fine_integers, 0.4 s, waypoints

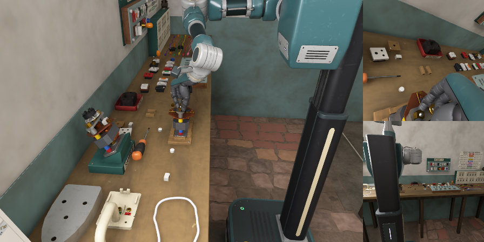R 431 84 934, 0 1 -100, 70 -71 -1, 2, tips 13 34 124, 16 59 124, 7 43 66, -9 40 59, -21 40 54. Base. Camera 347 924 1375, 8 -86 -51, -100 -10 0
43094,8407,93410,-28958,-11833,-9,213,1345,3424,12353,1623,5935,12448,658,4340,6640,-948,3970,5879,-2109,3955,5357,0,0,0

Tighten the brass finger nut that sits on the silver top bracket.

43209,8430,93370,-28739,-12559,-8,478,1348,3233,12385,1653,6203,12471,658,4340,6840,-948,3970,6079,-2063,3947,5402,5,1,-1
